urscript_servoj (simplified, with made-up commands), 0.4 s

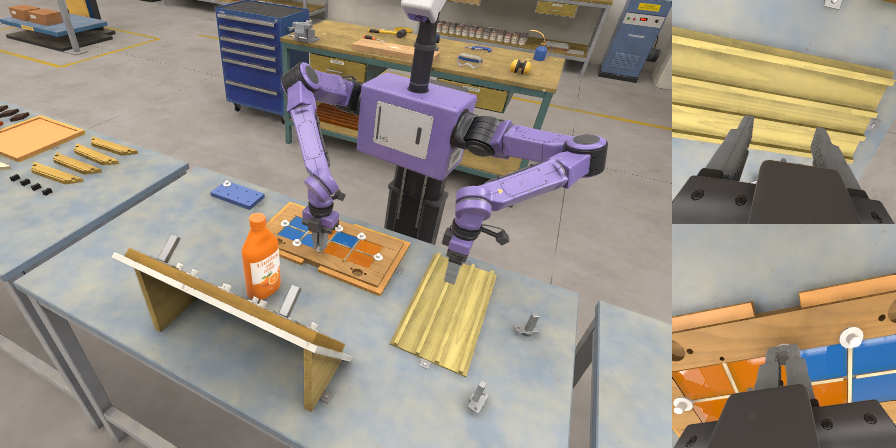R joints 118 4 43 84 -32 -65 64, 522 -27 49, 0 0 -100, 14 -99 0, 11. L joints 140 72 34 116 -53 -93 -19, 441 351 108, 0 0 -100, -99 -14 0, 67. Torso joints 801. Base. Camera 1292 537 865, -66 -44 -61, -58 82 4
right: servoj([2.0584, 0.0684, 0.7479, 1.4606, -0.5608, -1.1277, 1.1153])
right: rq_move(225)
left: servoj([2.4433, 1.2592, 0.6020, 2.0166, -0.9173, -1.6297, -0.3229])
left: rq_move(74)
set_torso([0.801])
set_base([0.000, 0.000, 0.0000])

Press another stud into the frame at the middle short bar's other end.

right: servoj([2.0372, 0.0597, 0.7372, 1.4492, -0.5733, -1.1077, 1.1080])
right: rq_move(255)
left: servoj([2.4421, 1.2573, 0.6025, 2.0154, -0.9168, -1.6285, -0.3234])
set_base([0.000, 0.000, 0.0004])
